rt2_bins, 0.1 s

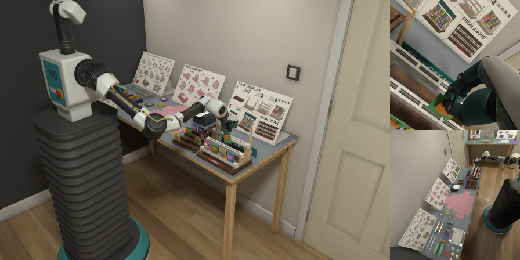R 503 -546 989, 9 1 -100, 100 1 9, 0, tips 15 40 124, 23 53 125, 7 51 125, -10 42 56, -22 42 51. Base. Camera -745 -1406 1798, 67 58 -47, 65 -76 0

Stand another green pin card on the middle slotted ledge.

0 129 116 124 127 128 128 255 128 128 128 128 128 128 128 128 128 128 128 128 128 128 128 128 128 128
